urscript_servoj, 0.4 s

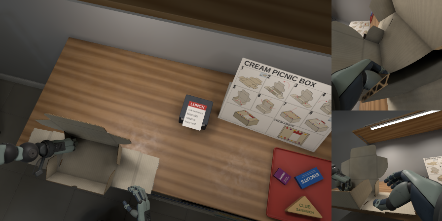R joints 79 62 30 117 -69 -2 -70, 429 -166 930, 36 87 -34, 83 -13 55, 50, tips 13 8 104, 18 70 105, 3 71 105, -10 71 102. L joints 122 16 12 104 -13 9 -79, 543 136 875, 29 14 -95, -47 88 -1, 0, tips 12 -31 104, 17 -40 104, 3 -41 103, -10 -41 101. Torso joints 735. Base. Camera 406 -318 1952, 35 11 -93, 30 -95 0
servoj([1.3817, 1.0887, 0.5160, 2.0445, -1.2123, -0.0337, -1.2243]) # right
rq_move(97) # right
set_thumb([0.013, 0.008, 0.104]) # right
set_index([0.018, 0.070, 0.105]) # right
set_middle([0.003, 0.071, 0.105]) # right
set_ring([-0.010, 0.071, 0.102]) # right
servoj([2.1243, 0.2726, 0.2028, 1.8117, -0.2292, 0.1605, -1.3759]) # left
rq_move(255) # left
set_thumb([0.012, -0.031, 0.104]) # left
set_index([0.017, -0.040, 0.104]) # left
set_middle([0.003, -0.041, 0.103]) # left
set_ring([-0.010, -0.041, 0.101]) # left
set_torso([0.735])
set_base([0.000, 0.000, 0.0000])

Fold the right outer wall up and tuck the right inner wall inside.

servoj([0.8251, 1.0243, 0.8910, 1.9807, -1.3875, 0.0557, -1.0406]) # right
rq_move(93) # right
set_index([0.018, 0.071, 0.105]) # right
servoj([2.0765, 0.2689, 0.2008, 1.7798, -0.2326, 0.1569, -1.3830]) # left
set_thumb([0.019, -0.071, 0.078]) # left
set_index([0.016, -0.019, 0.091]) # left
set_middle([0.004, -0.033, 0.098]) # left
set_ring([-0.009, -0.036, 0.099]) # left
set_base([0.000, 0.000, 0.0002])
